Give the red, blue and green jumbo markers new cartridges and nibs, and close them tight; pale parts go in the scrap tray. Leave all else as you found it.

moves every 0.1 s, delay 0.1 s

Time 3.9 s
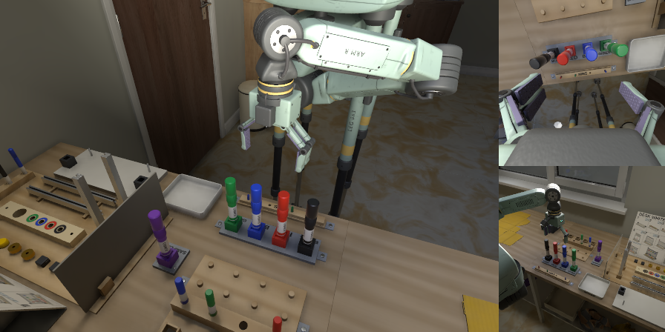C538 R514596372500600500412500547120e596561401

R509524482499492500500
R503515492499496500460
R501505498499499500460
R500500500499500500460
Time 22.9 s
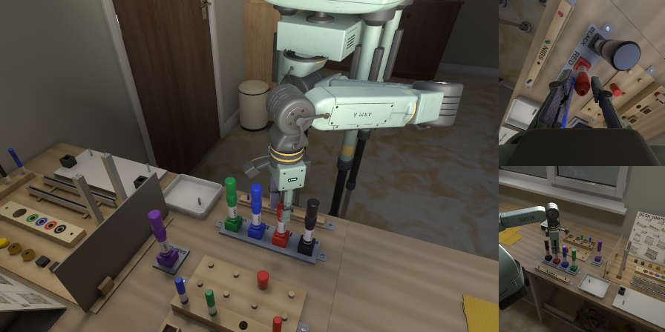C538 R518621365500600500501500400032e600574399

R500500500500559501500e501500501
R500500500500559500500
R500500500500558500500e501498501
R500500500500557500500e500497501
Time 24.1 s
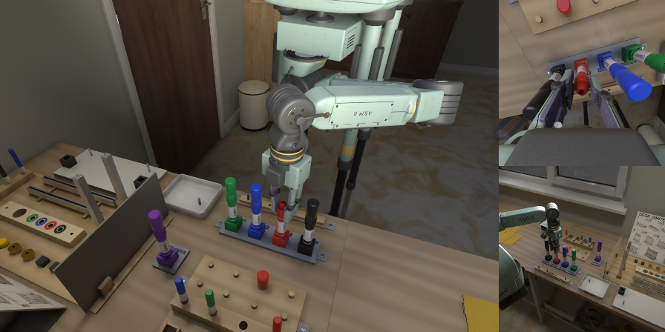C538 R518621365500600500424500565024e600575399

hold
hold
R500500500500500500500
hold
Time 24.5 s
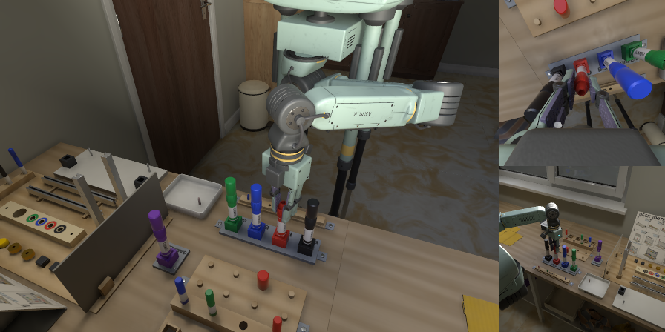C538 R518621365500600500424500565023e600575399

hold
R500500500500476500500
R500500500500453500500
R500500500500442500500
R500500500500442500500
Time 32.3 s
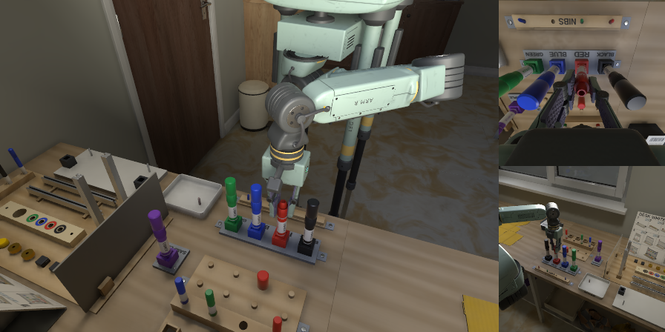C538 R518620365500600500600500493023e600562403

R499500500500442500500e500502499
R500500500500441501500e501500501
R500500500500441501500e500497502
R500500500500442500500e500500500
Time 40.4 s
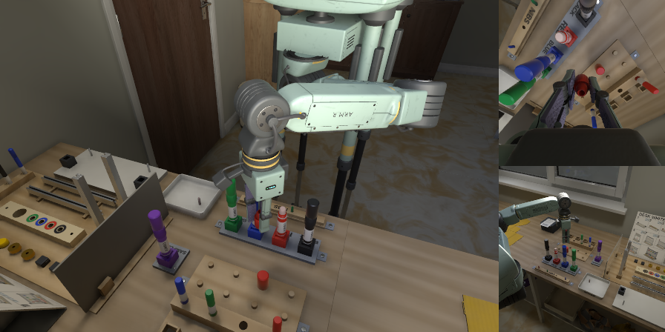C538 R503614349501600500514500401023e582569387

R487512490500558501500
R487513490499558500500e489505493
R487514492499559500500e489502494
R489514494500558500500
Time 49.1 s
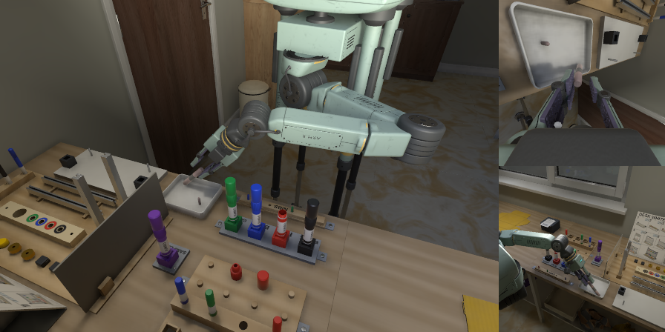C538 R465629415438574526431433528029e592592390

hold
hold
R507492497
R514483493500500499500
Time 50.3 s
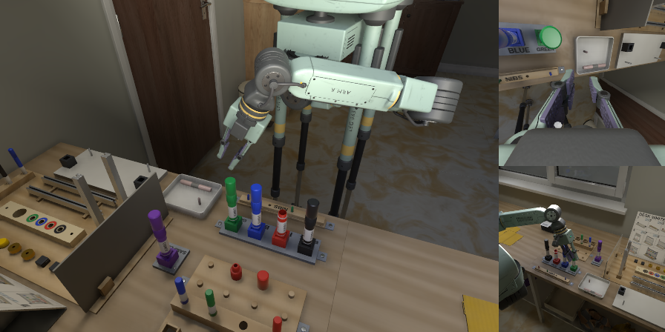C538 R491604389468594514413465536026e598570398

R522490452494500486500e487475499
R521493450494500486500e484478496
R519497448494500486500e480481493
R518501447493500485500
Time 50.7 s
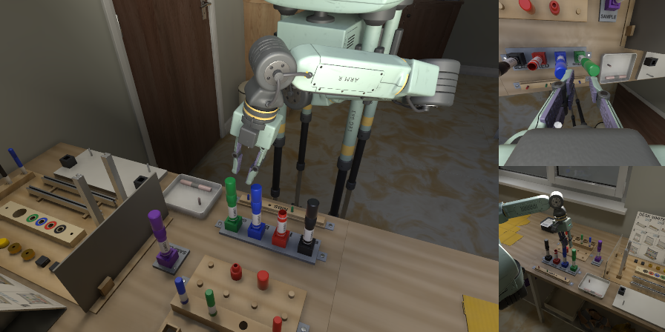C538 R499601371484598507409483537026e592561396

R515504447494500486500
R514505447495500489500
R512508446496500493500
R511510447
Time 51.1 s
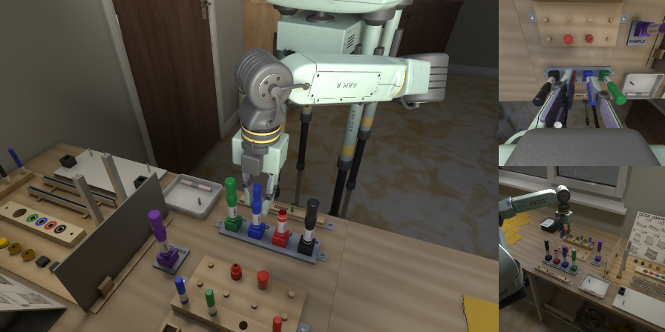C538 R505603349499600501408499538026e583559391

R509513448
R509515447
R507516447
R506517449
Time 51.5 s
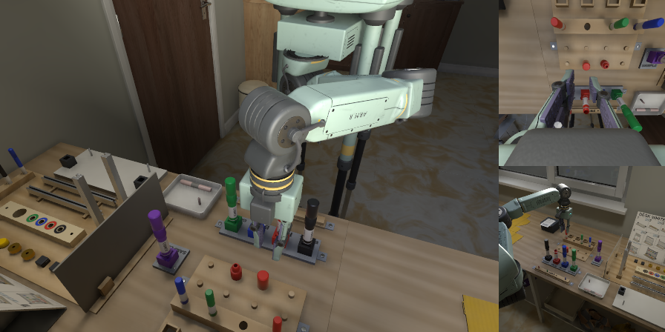C538 R509609327500600501408499538026e575565385

R505519451
R504520454
R502519466
R501515479
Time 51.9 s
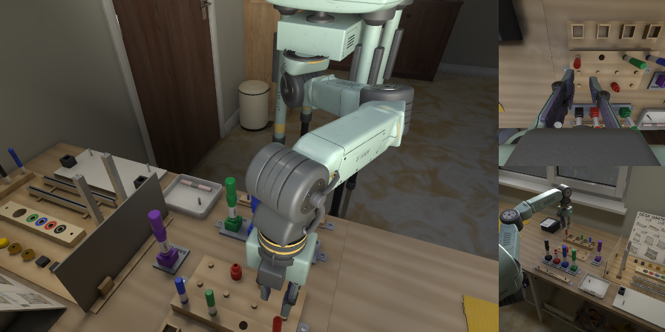C538 R511616309500600502408499538026e564570379

R501508490
R500503496
hold
hold
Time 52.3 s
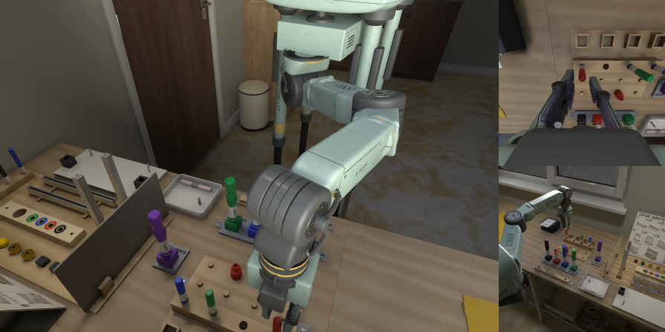C538 R511618306500600500408500538026e562571379

hold
hold
R500504500
R500508500
R500510500
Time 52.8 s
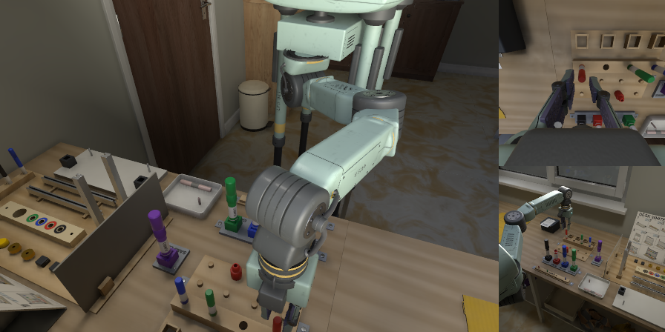C538 R511621306500600500408500538026e563572379

R500508500500500500474
R500506500
hold
hold
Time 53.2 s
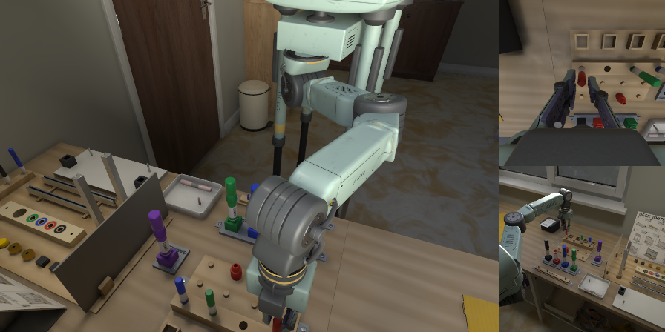C538 R511623306500600500408500538014e563573378

hold
hold
hold
R500489501
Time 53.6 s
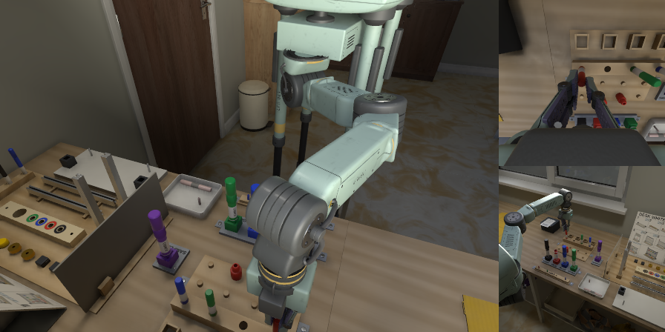C538 R511623306500600500408500538013e563573378

R500476501
R500462505
R499456512
R499460526
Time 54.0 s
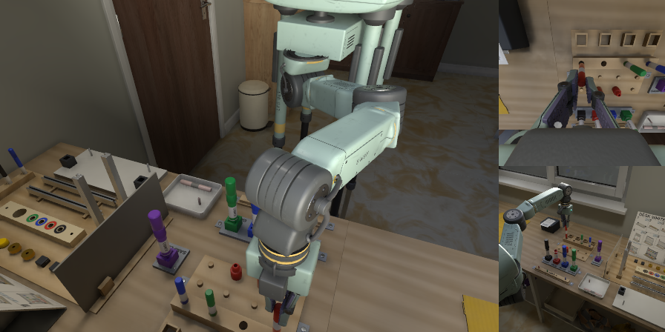C538 R510606310500600500408500538013e562567380

R501466540
R504475547
R505480551e533483521
R506484554e533484523
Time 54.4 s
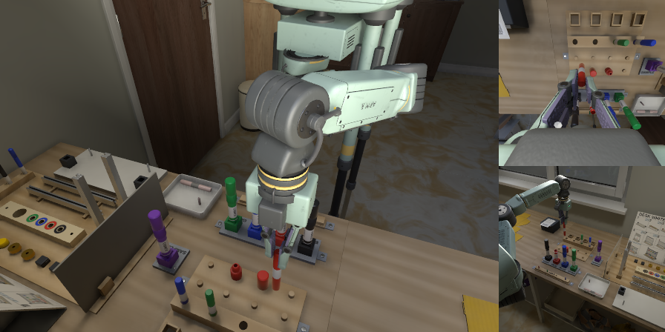C538 R512597327500600499408501538013e575558388

R507486554
R508489554
R509492555
R509495553
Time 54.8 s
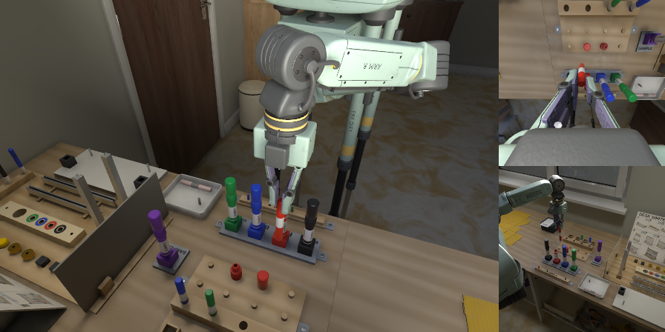C538 R515592350500600499408501538013e588554398

R509499548e525503518
R507505533e517507510
R504509517
R501507506
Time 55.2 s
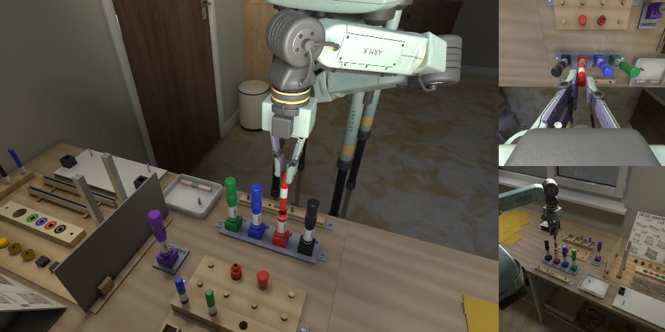C538 R518593365500600500408500538013e596555403

hold
hold
hold
hold
R500507500
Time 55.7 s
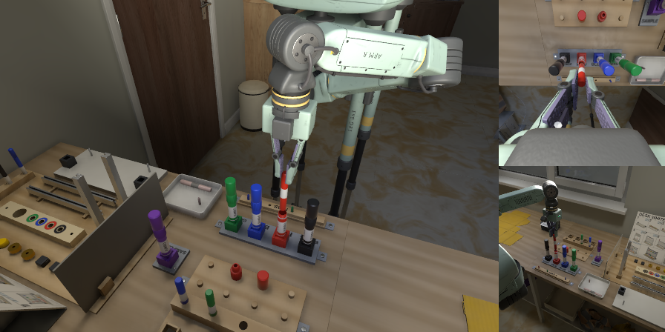C538 R518594365500600500408500538013e596556403

R500514500
R501519500
R500522499
R500538499
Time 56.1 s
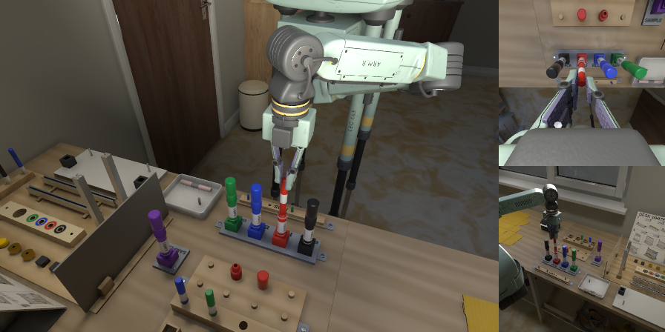C538 R518600365500600500408500538013e597559403

R499552499500500500500
R500551499
R500544500e506517498
R500533500
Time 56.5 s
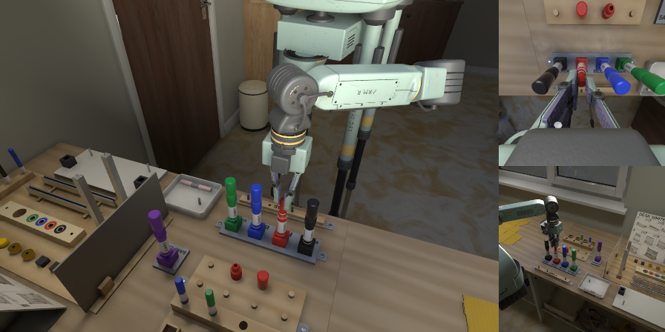C538 R518615365499600499408500538013e600566401

R500526500
R500517500
hold
hold
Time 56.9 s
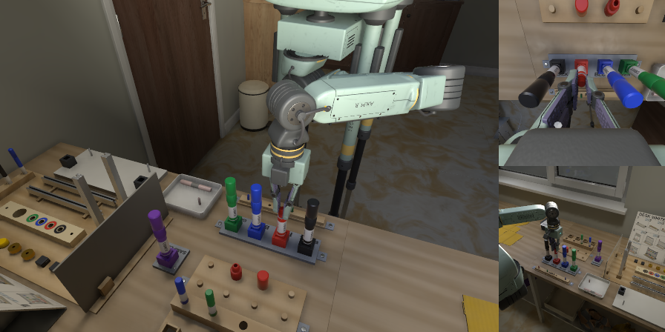C538 R518619365499600499408500538012e600568401

R500505500501500500514
R500501500
R500500500
hold
hold
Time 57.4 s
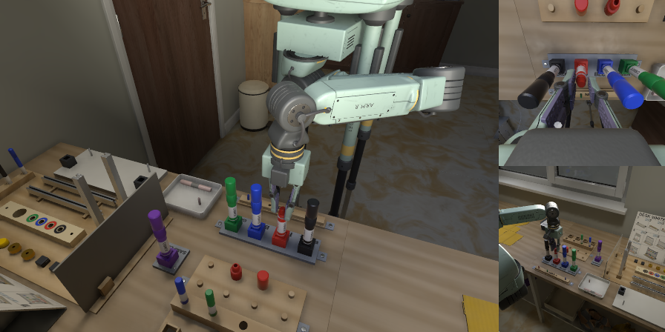C538 R518620365499600500408499538027e600568401

hold
hold
hold
R500492500
R499485498
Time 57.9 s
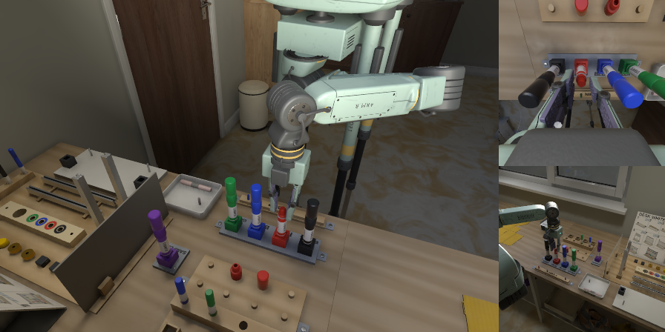C538 R518618365499600500408499538027e600567401

R494487492
R487495484500500500509
R478504474
R471511467
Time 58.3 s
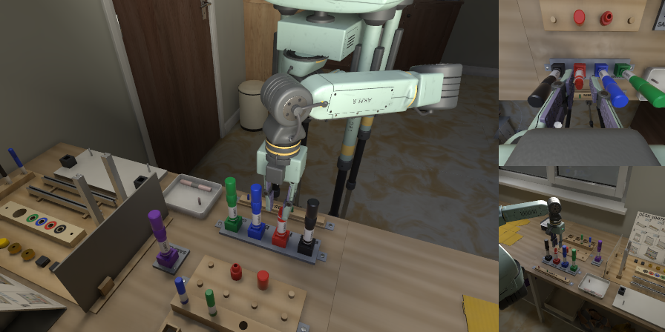C538 R511616357499600500408499538035e594566396

R467517465
R466521468
R465527473
R467531480
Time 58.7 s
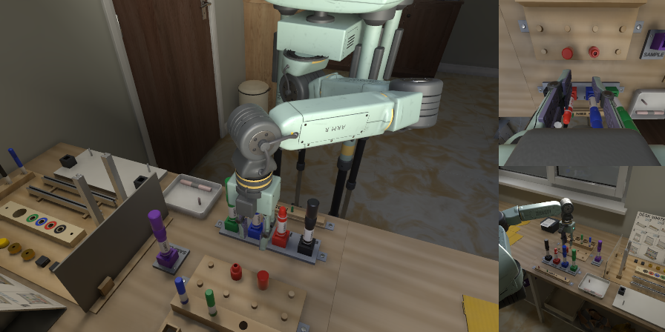C538 R498624345500600501408500538036e579570385

R476531489
R486526496
R495515500
hold
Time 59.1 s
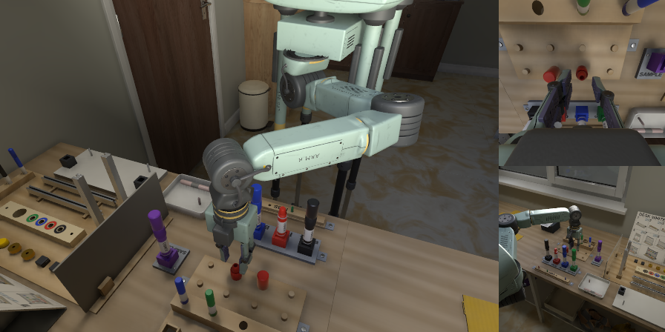C538 R491635342500600500408500538036e573575381

R500500500
hold
hold
R500511500
R500522500
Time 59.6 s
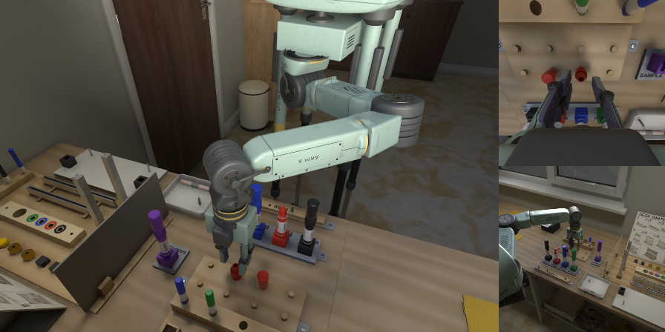C538 R491636342499600500408500538036e573576381

R500527500
R500523501500500500464
R500514501
R500506500
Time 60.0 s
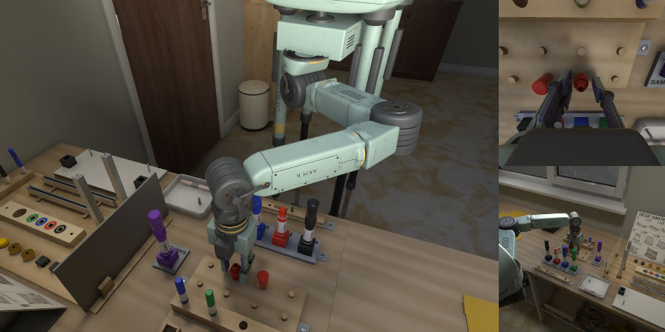C538 R491645343500600500408500538032e573581380

hold
hold
hold
hold
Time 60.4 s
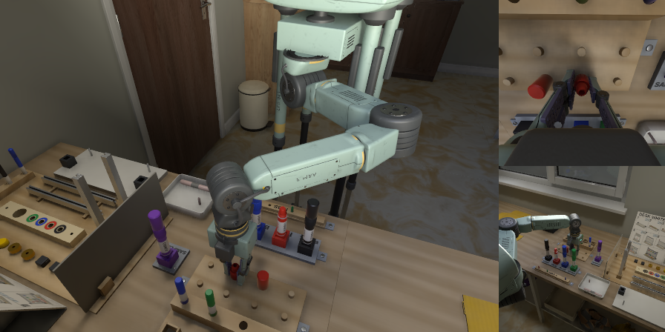C538 R491646343500600500408500538023e573581380

R500488500
R500476500
R501464500
R503461499500497499500
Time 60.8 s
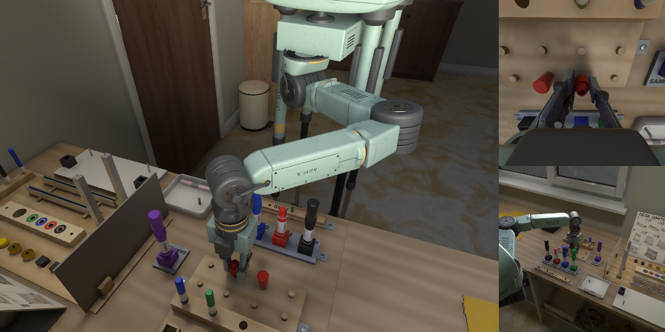C538 R491639343499600500407500538023e573576381

R504466499500480500500
R504474500501460500500
R505480501501449500500e500477507
R506481502500444500500
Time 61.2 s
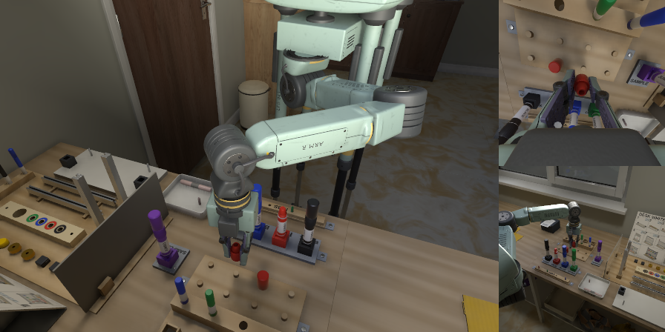C538 R493625342500600500400500499023e573567384

R508482503500443500500
R509482504500441500500e507492506
R509484505501443500500e508496505
R510486506501442500500e509499505
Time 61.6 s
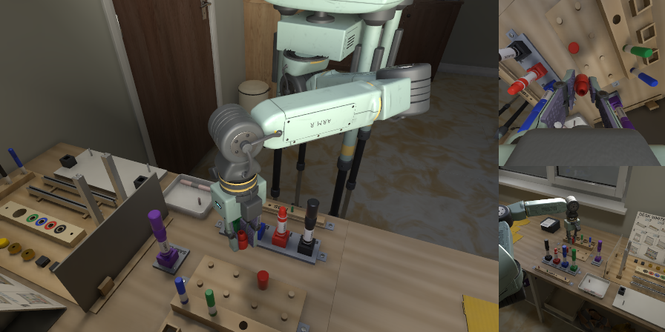C538 R496617344500600500435500424023e576561387

R512486508500443500500e511494508
R512488509500442500500e512497507
R513489510501442500500e512494509
R514491511501442500500e512496509
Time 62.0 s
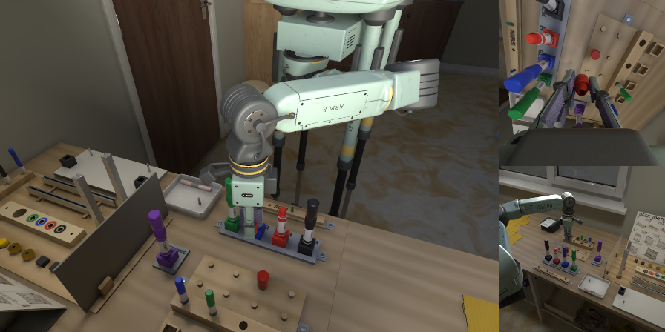C538 R502611348500600500524500403023e581560390

R514491512500442499500e513495510
R513493513500442500500e513498509
R513494514501441500500e514497511
R513496514501441500500e514503508
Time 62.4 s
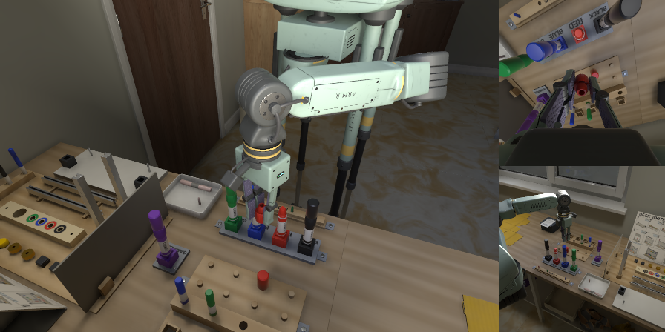C538 R508608354500600500590500455023e587558395

R513497514501442500500e514498511
R514500515501442500500e515500511
R513501515500443500500e514497513
R512503515500442499500e514502510
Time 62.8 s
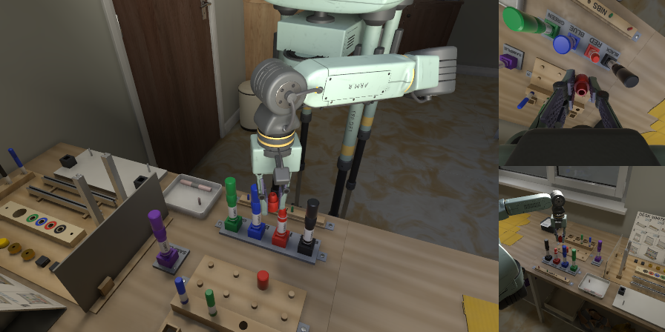C538 R513608360500600500592501539023e594558400

R511507514501442500500e512502510
R510511512501443500500e512507507
R507514508501450500500e508505505
R503515504500459500500e504498505
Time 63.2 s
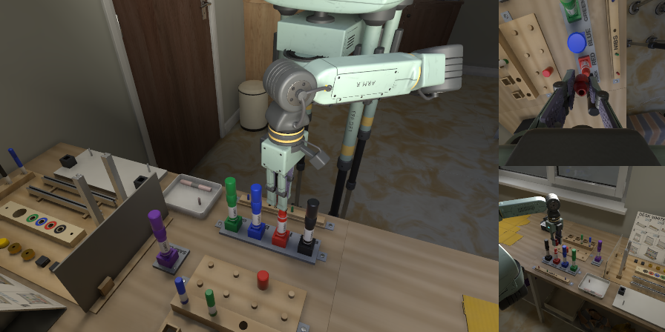C538 R517612365500600500536500593023e599560403

R501511502500476500500
R500503500500492500500
hold
hold
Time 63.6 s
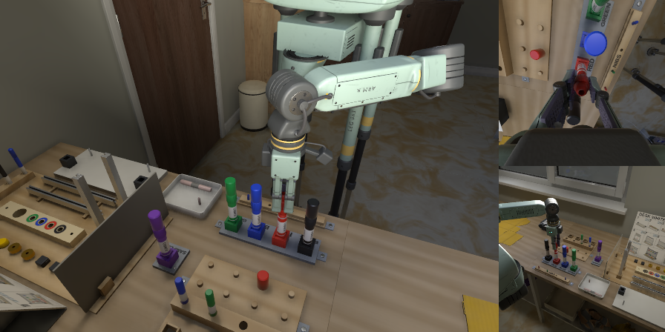C538 R518614365500600500515500599023e599558404

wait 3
R500501501
R500504501
R501508501
R500510500
